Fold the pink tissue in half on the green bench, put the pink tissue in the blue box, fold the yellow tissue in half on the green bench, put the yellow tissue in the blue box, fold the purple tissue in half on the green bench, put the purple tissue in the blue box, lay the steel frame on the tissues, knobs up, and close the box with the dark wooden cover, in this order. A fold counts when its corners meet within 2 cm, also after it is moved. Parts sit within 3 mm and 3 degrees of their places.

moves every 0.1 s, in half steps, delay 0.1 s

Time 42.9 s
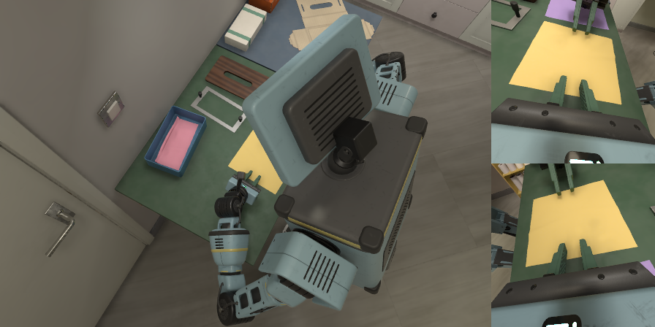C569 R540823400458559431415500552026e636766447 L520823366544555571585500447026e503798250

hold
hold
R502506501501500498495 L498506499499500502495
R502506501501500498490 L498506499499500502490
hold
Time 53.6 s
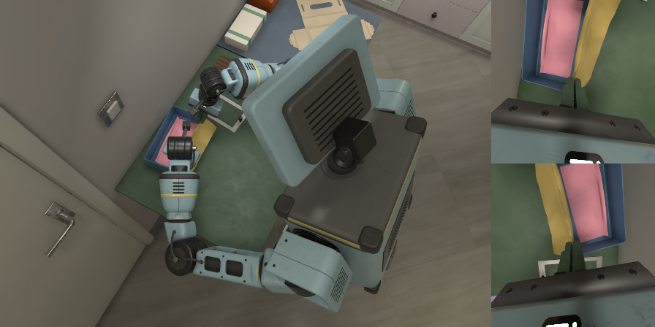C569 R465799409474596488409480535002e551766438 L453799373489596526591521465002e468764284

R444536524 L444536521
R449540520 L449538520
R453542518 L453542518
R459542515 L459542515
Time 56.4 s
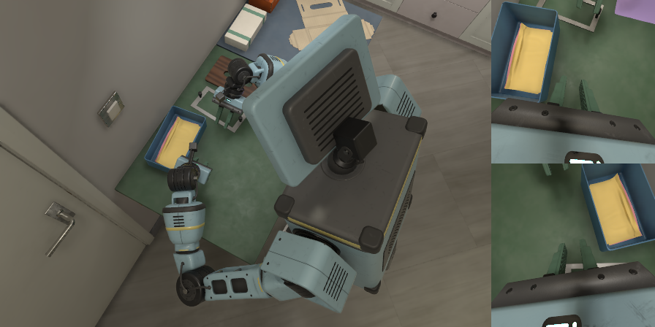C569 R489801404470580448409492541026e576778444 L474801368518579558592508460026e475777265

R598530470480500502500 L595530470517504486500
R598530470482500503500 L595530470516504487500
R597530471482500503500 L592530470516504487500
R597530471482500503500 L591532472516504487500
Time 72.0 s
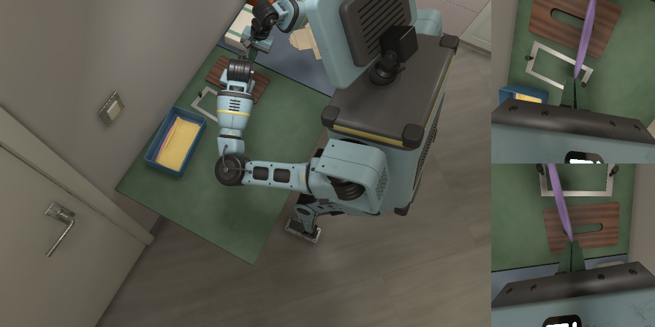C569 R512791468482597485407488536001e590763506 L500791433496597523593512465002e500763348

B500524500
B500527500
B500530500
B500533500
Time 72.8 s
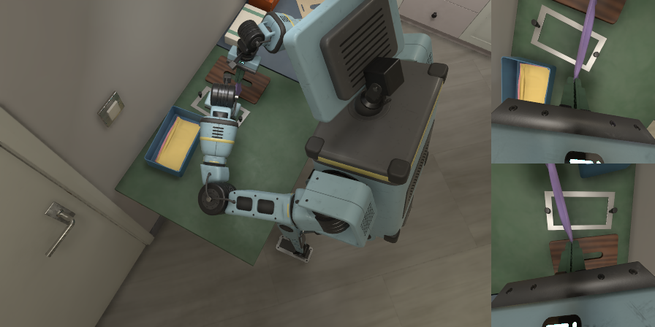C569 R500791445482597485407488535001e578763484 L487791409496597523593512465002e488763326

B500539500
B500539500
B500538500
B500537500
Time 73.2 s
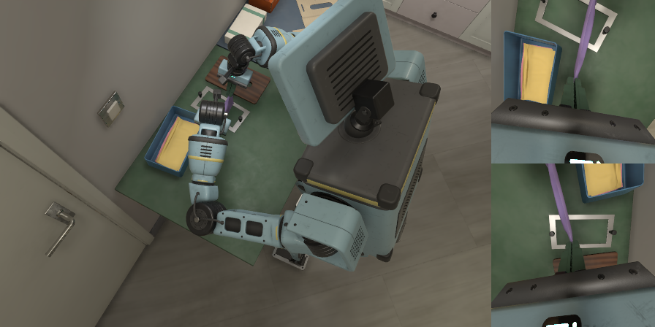C569 R492791430482597485407488535001e571763469 L480791394496597524593512465002e481763311

B500536500
B500534500
B500532501
B500529501
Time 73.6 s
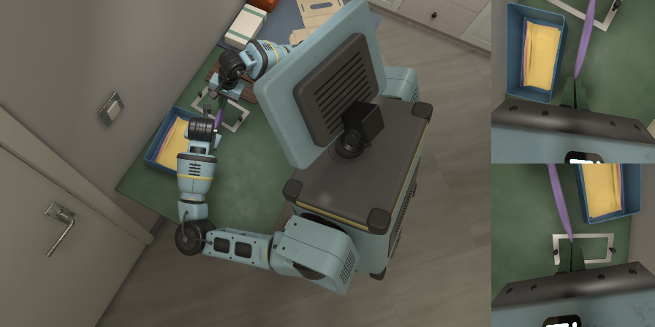C569 R485791417482597485407488535001e564763456 L473791381496597524593512465002e474763297

B500526500
B500523500
B500519500
B500515500
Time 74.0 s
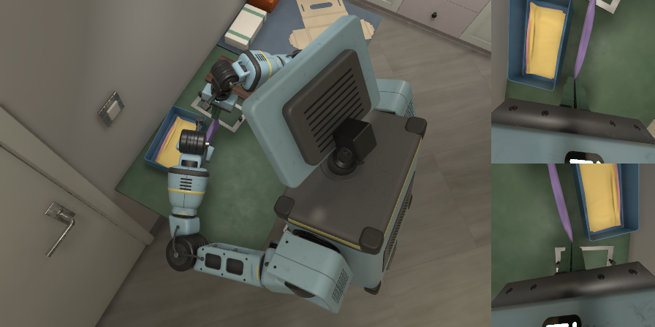C569 R480791407482597485407488535001e558763445 L468791371496597524593512465002e468763287

B500512500
B500508500
hold
hold
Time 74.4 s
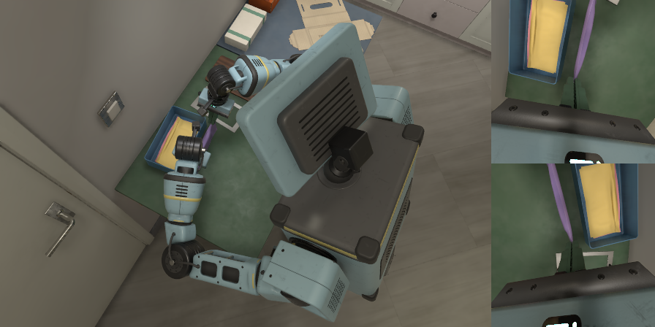C569 R478791403482597485407488535001e556763441 L466791367496597524593512465002e466763282

hold
R478512510502500504500 L478512510502500504500
R455524517504500508500 L455524517504500508500
R435534524505500512500 L435534524505500512500
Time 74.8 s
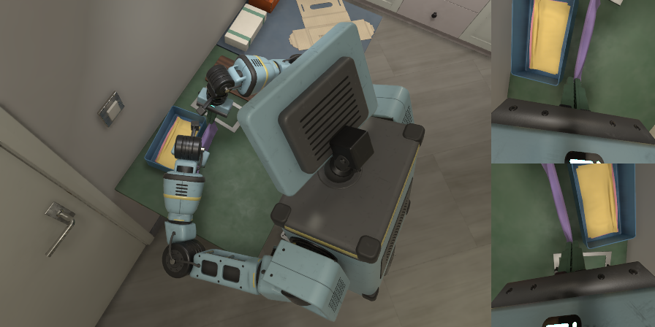C569 R475793405480597486407486535001e555763440 L463793369494597524593514465002e466763282

R430538530504500514500 L429536529506500515500
R433538530503500513500 L432538529505500512500
R436538527502500510500 L437538526504500508500
R442538522 L442540522
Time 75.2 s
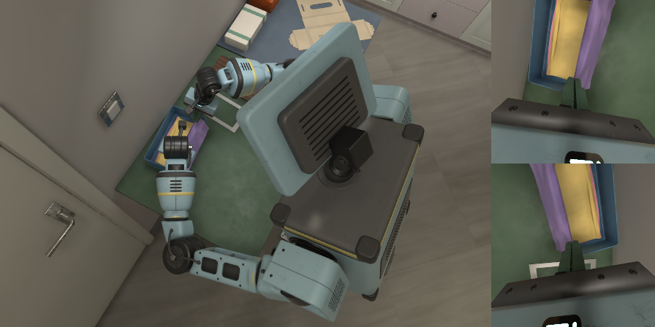C569 R461801411472595488409477535001e551764436 L448801375487595527591523465002e466763284

R446542520 L446542520
R451542519 L452544517
R457542517 L459542515
R464542515 L466542513
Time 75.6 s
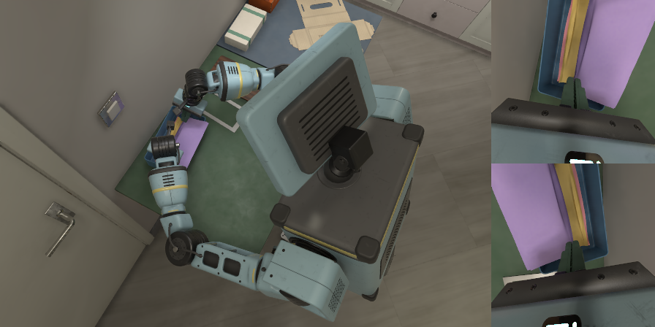C569 R450810415471595488409476534001e544763430 L437810379486595528591523465002e468763289

R470540511 L470540511
R477538509 L477540509
R482534506502500501519 L482534506499500502518
R490522502 L492520504
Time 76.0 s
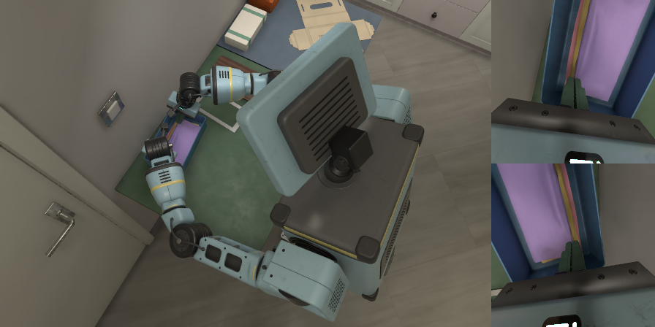C569 R444819417471595488409476534001e538763424 L432818381486595528591524465003e470763295

L496506502
R500500500 L500500500
hold
hold
hold
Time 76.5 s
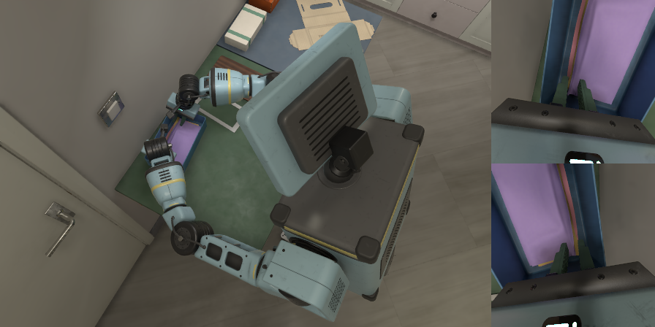C569 R443820417470595489409476534019e537763422 L431820381485595527591524465020e471763296

R504474498 L504476498
R508446496 L509446495
R514418496 L516416493
R517410496503496497503 L525410492501498498503
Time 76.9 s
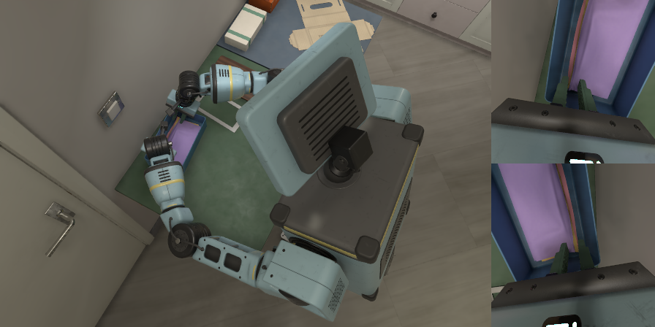C569 R444813417470595489409476534019e538762425 L432812381485595527591524465020e469762295

R513426506511484493500 L539428494501494493500e490488487
R511456515516474490500 L552456497499492489504e498500496
R508484522519472487500 L558482499497492487500e503510500
R505494525519470487504 L557492501497492487500
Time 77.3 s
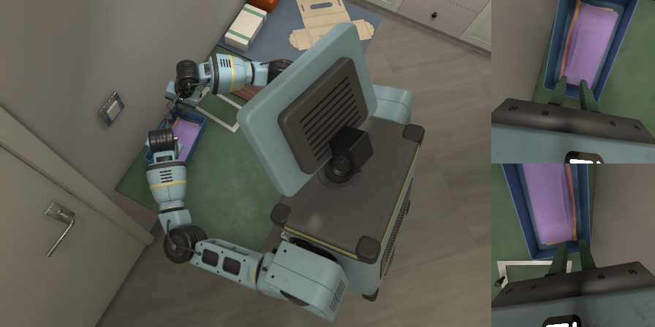C569 R447799418476597494405478520022e538755428 L441799379489596527593520469025e467759291

R504500524520470488500 L557498501497490487500
R504500524520470488500 L554500501499490489504
R503500521520470488500 L556502502500490487500
R503500521519470490505 L556502505500490487503
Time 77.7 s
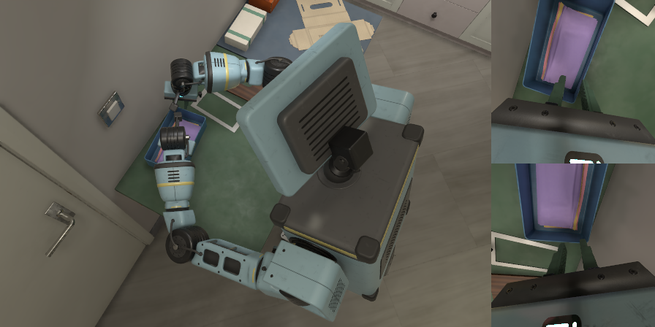C569 R448799424486599504401486495026e534750426 L453799379495597525596511476029e468762291

R503502518519468493500 L556502511501488490500
R504502517519468495500 L557504513502484491500
R505502512518468497500 L557504516504482493500
R506504508517468498500e511508509 L554504519505482494500
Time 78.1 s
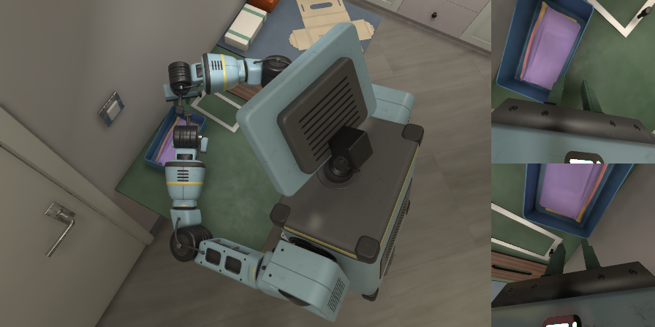C569 R449800427488598515405493471031e532747426 L465799382500597526599504486032e470765293

R505506504517466501500 L555506522507480495500
R506508499516466503500 L554506526508476496500
R507508498515466504500 L554508529508474499500
R506508492512466507500 L551506532510474501500
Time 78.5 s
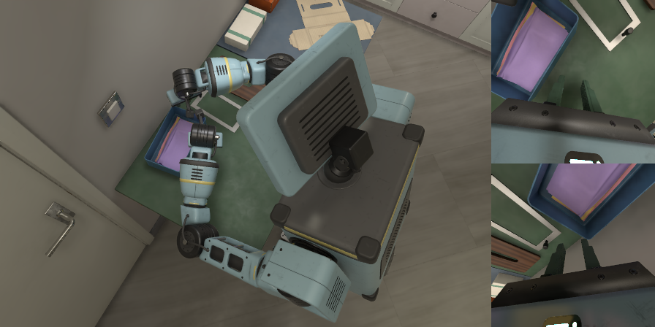C569 R450801428482596523415497447031e535749429 L477800387498595531600501503032e474770296

R508508491511464509500 L550508534510474501500e532526527
R506508490511464509500 L549508535510474501500
R506508490511466509500 L549508535510474501500
R506508490511468509500 L546506533510474501500
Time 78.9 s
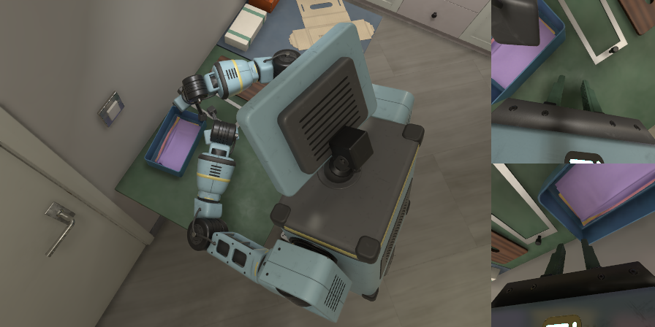C569 R451802426470592525432498426031e541751434 L488802394491593537597501522032e481775301

R505508491508476506500 L536506525507478501500
R502504494505484504500 L523504516504486501500e510500513
L510502506503494500500e499496504
R500500500501498498500 L502500501
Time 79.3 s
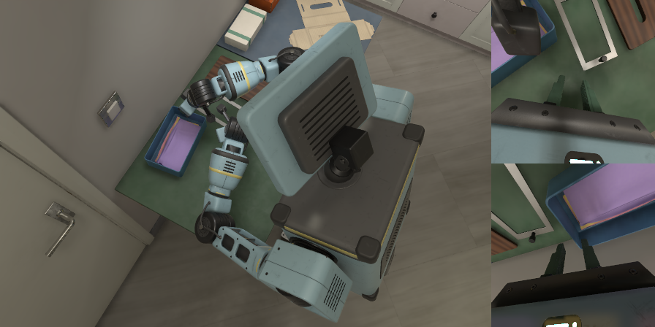C569 R452804424462589524445499416031e546753438 L495803399485591539593500536032e486777306

hold
R500500500500500500500 L500500500
hold
B500496500
B500489500
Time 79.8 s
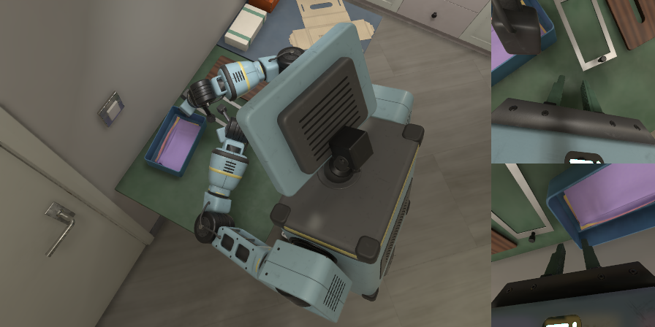C569 R452804424462589525445500416031e546753438 L495803399485591539593500536032e486776306

R502500501 B499482500
B499475500
B499470500
B498467500
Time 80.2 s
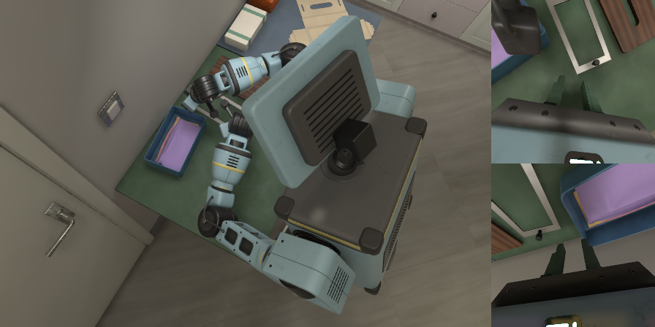C569 R456804430462589525445500416031e549753444 L498803405485591540593500536032e489776312

B498468500
B499470500
B499474500
B499479500
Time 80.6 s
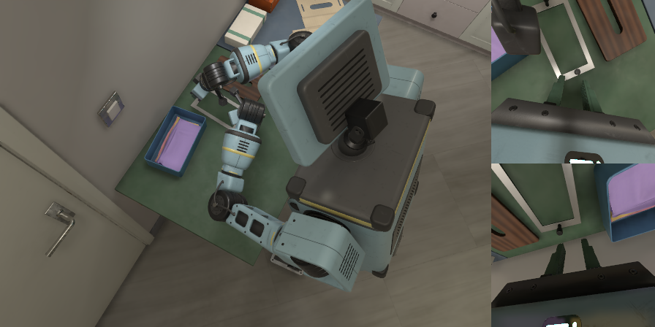C569 R463804442462589524445500416031e556753456 L505803417485591539593500536032e496776324

B500486500
hold
hold
hold
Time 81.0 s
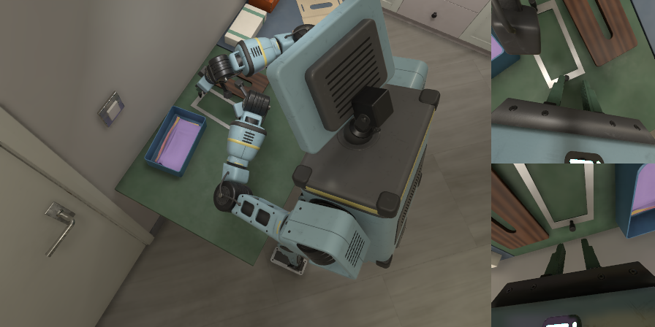C569 R466804448462589524445500416031e559753462 L508803423485591539593500536032e499776330

hold
hold
hold
hold
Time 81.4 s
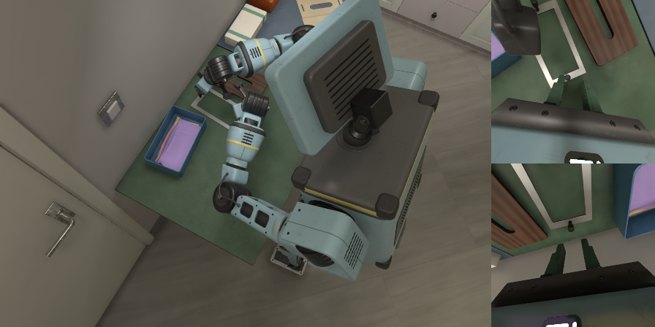C569 R466804448462589525445500416031e559753461 L508803422485591539593500536032e499776329

hold
R496518502 L496518502
R491534505 L491536505
R488542505 L488542505
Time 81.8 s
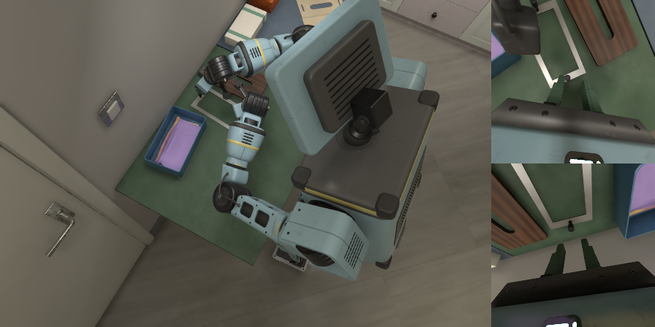C569 R465805448462589525445500416031e559753461 L508804423485591540593500536032e499777329

R487534503 L489534504
R494522501 L493522502
R499508502 L497510500
R499502502
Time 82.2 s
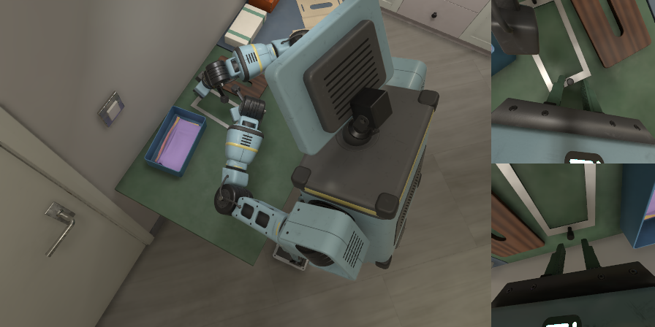C569 R463812449462589525445500416031e558756459 L506811423485591539593500536032e500779328

hold
hold
hold
R497514503 L499514502
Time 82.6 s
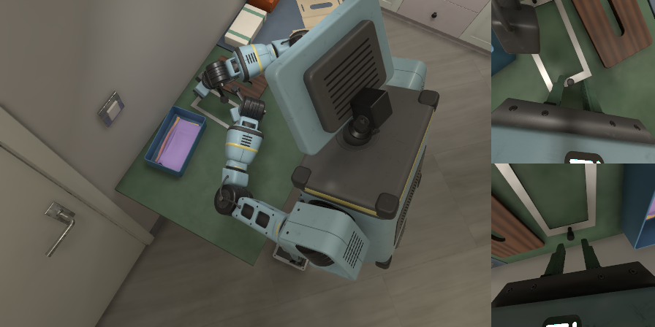C569 R463812449462589525445500416031e557756459 L505812423485591539593500536032e500779328

R496530507 L496530502
R496538507 L496538502
R495534506 L496534502
R497528503 L499528502
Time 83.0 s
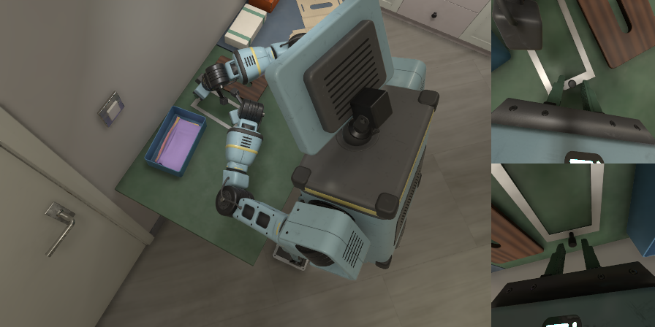C569 R462818450462589524445500416031e557758457 L505818424485591539593500536032e501780327

R499524502502500501496 L500524500500500500496
R500514500 L500514500
R500504500500500500496 L500504500502500501496
hold
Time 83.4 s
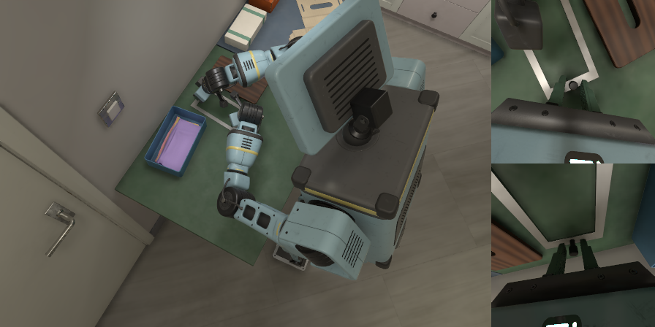C569 R462822450462589525445500416023e557760456 L505822424485591539593500536024e502782327

R500500500500500500496 L500500500500500500496
hold
R500500500500500500496 L500500500500500500496
hold
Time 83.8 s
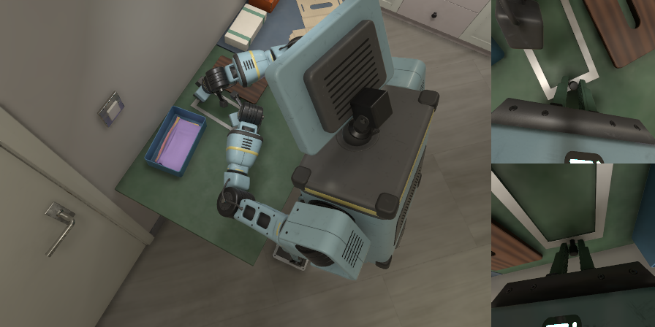C569 R462822450462589525446500416015e557760456 L505822424485591540593500536016e502782326

R500498500500500500496 L500500500500500500496
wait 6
R501474498 L500476500
R501448498 L500450500
R500426500 L500426500
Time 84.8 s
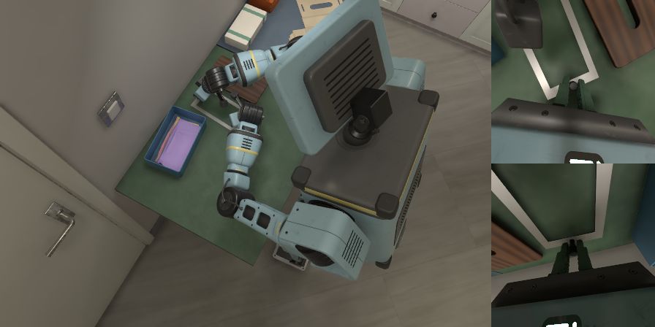C569 R462821450462589525446500416015e557759456 L505821424485591540593500536015e501781327

R503420500 L500420497500502500500
R502424501498508499500 L495422491498508499500
R502438504497516497500 L486436483498514499500
R503460505495524493500 L478460474494520498500
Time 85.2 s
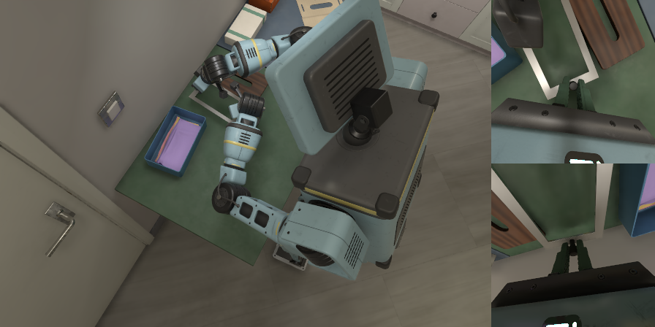C569 R462805450463589525444500417015e557752460 L504804423486591540594500533015e497775328

R506480505491530489500 L473482467490522497500
R507492504489534488500 L470492464488524498500
R510496503489534488500 L467496465490526499500
R512496502489532491500 L466498466490526499500
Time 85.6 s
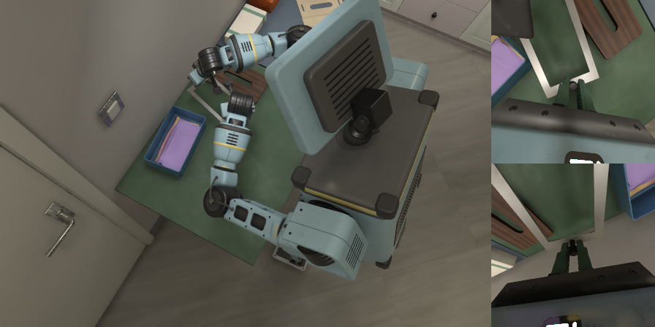C569 R463799452474593527428500431015e553748457 L499799417494593536598500518015e491771324

R512498502489534491500 L464498468490526499500e483490480
R510498501490534494500 L462498471490526499500
R508498499490532494500 L462500474492526501500
R508498499488532495500 L458500475490524502500
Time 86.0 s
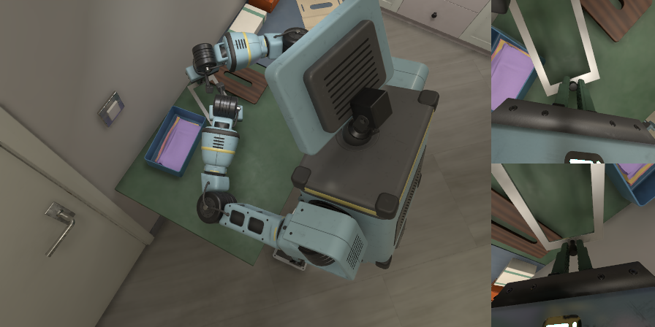C569 R466799452486596524413500451015e549748454 L491798410501595530600500498015e487768320

R507500498487532494500 L457500477490524502500
R507502498487534494500 L453500479490526502500
R505502497487532497500 L450502482490526502500
R505502497488532498500 L448502485490526502500
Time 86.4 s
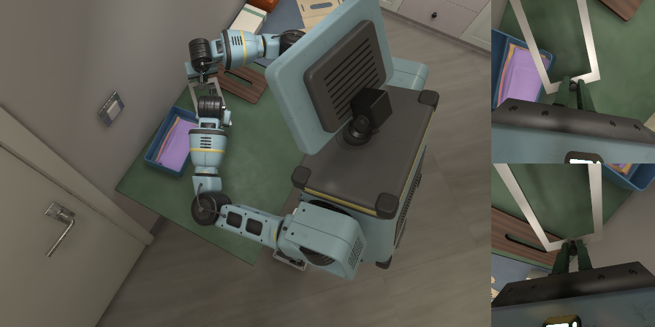C569 R467799452496598517403500474015e547747451 L482799405505597523598500479015e483764318

R504502495488534498500 L448502488490526502500
R501502493487534500500 L446502489491526505500
R499502492487532500500 L444504492491526505500
R499504492486532501500 L444504495491526505500
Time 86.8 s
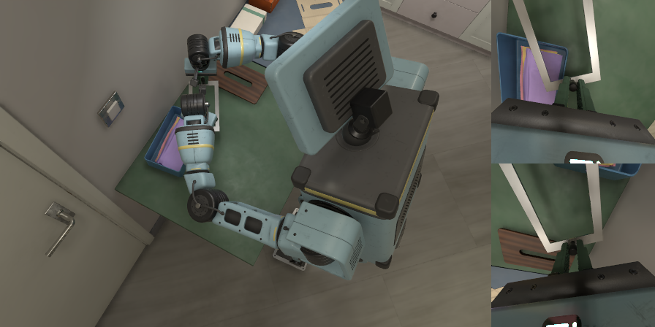C569 R468799450500600508400500499015e545747449 L470799402507599515592500460015e481758319

R499504492486532501500e499512494 L444502498492526506500
R499504489487532503500 L446502499492526506500
R499502486487530503500 L449504499493522505500
R499500489490524502500 L460502501496518505500
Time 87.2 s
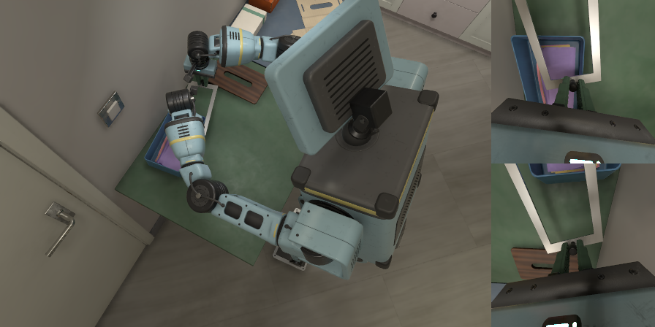C569 R468801449500600498403500523015e545749448 L458800401505600507582500443015e482752325

R498500493493516502500 L473502501496512505500
L487500500497506503500
hold
hold
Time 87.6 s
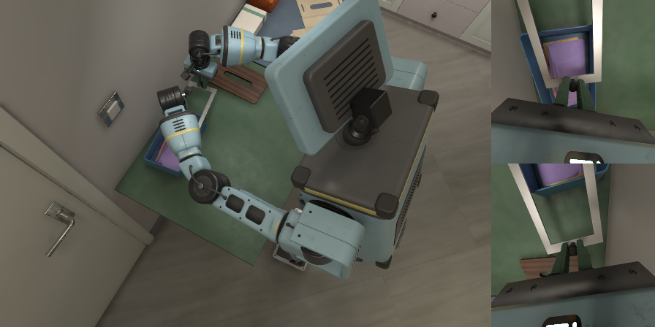C569 R467801447498600493406500535015e546750448 L452801401504600504576500435015e483748329

hold
hold
R502500501
R502502501
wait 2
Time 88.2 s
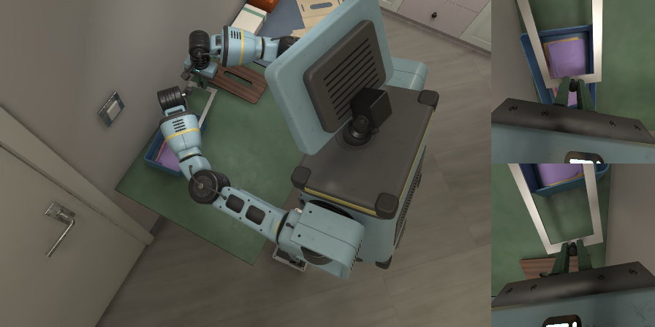C569 R467801447497600493406500535015e546750448 L452801401503600504576500435015e483748329

hold
B500502500
B500507500
B500514500
B500521500
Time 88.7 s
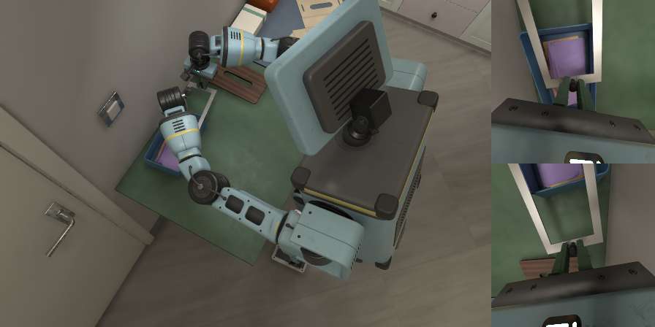C569 R467801446497600493406500535015e545750447 L452801400503600504576500435015e482748328

B501527500
R500498497 B501530500
B501533500
B500534500
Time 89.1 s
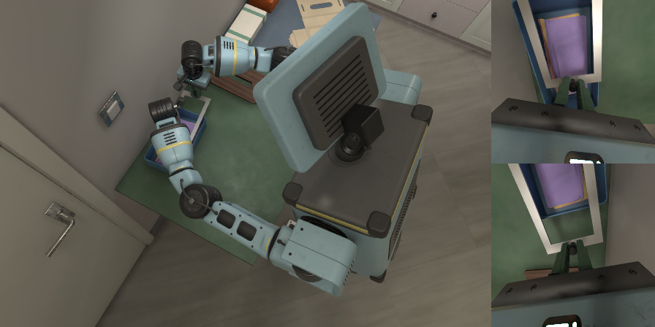C569 R461801435497600493406500535015e540750438 L446801389503600504576500435015e477748319

B500533500
B501530500
B501526500
B500521500
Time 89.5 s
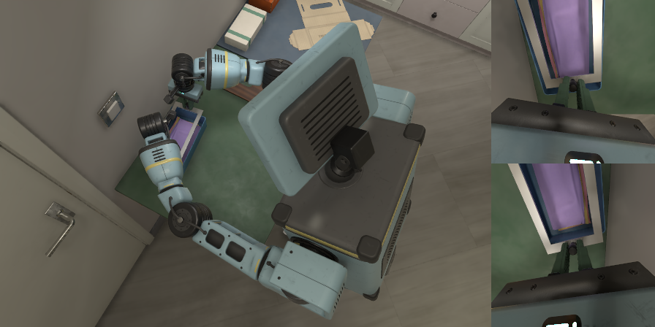C569 R454801422497600493406500535015e534751426 L439801377503600504576500435015e471748306

B500514500
B500507500
hold
hold
